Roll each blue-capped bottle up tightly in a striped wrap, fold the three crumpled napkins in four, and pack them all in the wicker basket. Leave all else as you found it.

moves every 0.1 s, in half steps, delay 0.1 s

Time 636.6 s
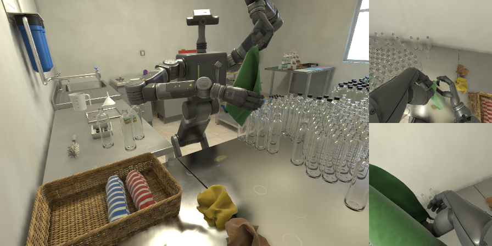C522 R572554445591530527530495405034t515522624i521572625m504572625r487572622l473575610e444548467 L569507457450584480418461541000t516451621i522443627m505449625r487452622l472450610e615478541

Rt500504500i500495500m500495500r500496500l500497500
Rt500503500l500498500
Rt500507498i500496499m500498499r500497500l500497500
Rt500500501i499500500m500499500r500500499l500499500
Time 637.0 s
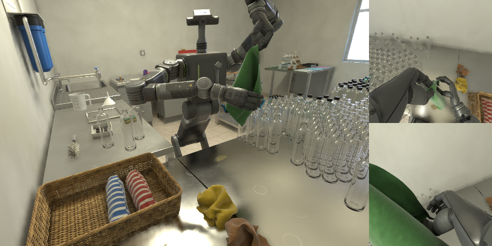C522 R572554445591530527530495405025t515527624i521567625m504568625r487567622l473570610e444549467 L569507457450584480418461541000t516451621i522443627m505449625r487452622l472450610e615478541

Rt500504500i500497500m500499500r500496500l500496500
Rt501509498i500494499m500496500r500496500l500496500
Rt500500501i500499500m500497500r500499500l500499500
Rt500503500i500499500m500499500r500497500l500497500
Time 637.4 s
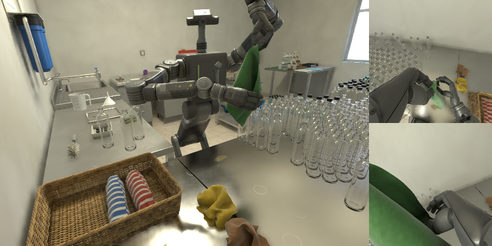C522 R572554445591530527530495405016t516533623i521562625m504566625r487563622l473565610e444549467 L569507457450584480418461541000t516451621i522443627m505449625r487452622l472450610e615478541

Rt499496502i500501501m500499501r500499500l499499500
Rt500503499i500499500m500499500r500496500l499496500
Rt501511497i500494499m500496499r500497500l500496500
Rt500501500i500497500m500496500r500499500l500499500
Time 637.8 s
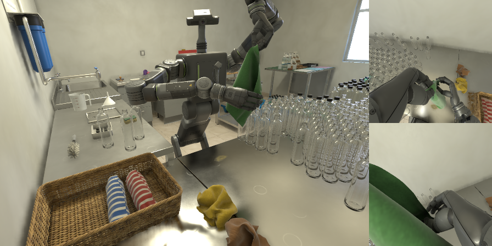C522 R572554445591530527530495405015t515533624i521562625m504563625r487561622l472563610e444549467 L569507457450584480418461541000t516451621i522443627m505449625r487452622l472450610e615478541

Rt500501500i500499500m500499500r500498500l500498500
Rt499495502i500501501m500499501r500501500l500501500
Rt500501500i500499500r500497500l500497500
Rt500506498i500496499m500498499r500497500l500497500
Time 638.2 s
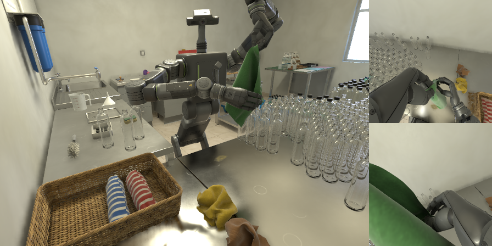C522 R572554445591530527530495405009t515537624i521559625m504561625r487558622l472560610e444549467 L569507457450584480418461541000t516451621i522443627m505449625r487452622l472450610e615478541

Rt500501500i500498500m500497499r500499500l500499500
Rt500502500i500499500r500497500l500497500
Rt501508497i500496498m500497499
Rt502518493i499490496m500495498r500497500
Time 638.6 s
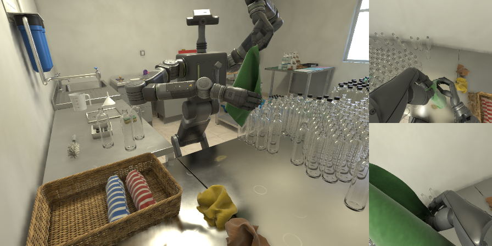C522 R572554445591530527530495405004t515539623i521557625m504558625r487556622l472558610e444549467 L569507457450584480418461541000t516451621i522443627m505449625r487452622l472450610e615478541

Rt503524489i499487495m500493498
Rt503524488m500493497
Rt503524488i499486494r500499500l500499500
Rt503524488i499485494m501493497r500498500l500498500
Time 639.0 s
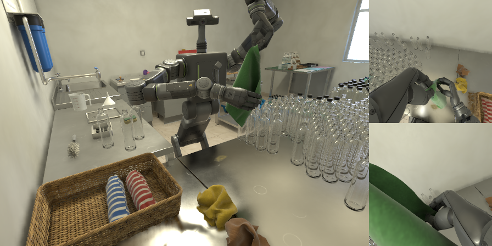C522 R572554445591530527530495405000t516542623i521556625m504556625r487553622l472556610e444549467 L569507457450584480418461541000t516451621i522443627m505449625r487452622l472450610e615478541

hold
Rt503524488
Ri500484494m501493497
hold
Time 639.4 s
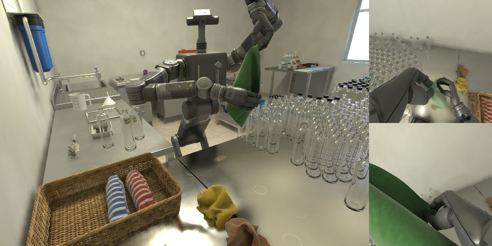C522 R572554445591530527530495405000t516543623i520556625m504556624r487551622l472554610e444549467 L569507457450584480418461541000t516451621i522443627m505449625r487452622l472450610e615478541

Rt503525488
Rm500493497l500499500
Ri499484493m500492497r500499500
Ri499483493
Rt503526487
hold
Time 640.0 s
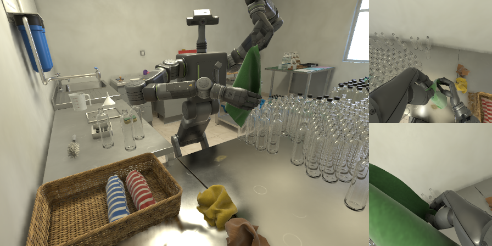C522 R572554445591530527530495405000t516543623i519556625m504555625r487551622l473553610e444549467 L569507457450584480418461541000t516451621i522443627m505449625r487452622l472450610e615478541

Rl500499500
Ri501482493
hold
Rr500499500
Rm501494497
hold
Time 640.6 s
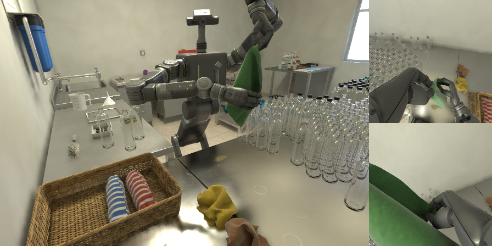C522 R572554445591530527530495405000t516546622i524557626m504552624r487550622l473552610e444549467 L569507457450584480418461541000t516451621i522443627m505449625r487452622l472450610e615478541

hold
R494500499499502504500 L502502502500504498500
R485502497500504508500e488474500 L504508499499508496500
R474504491498504513500e480466504 L507516496501514494500
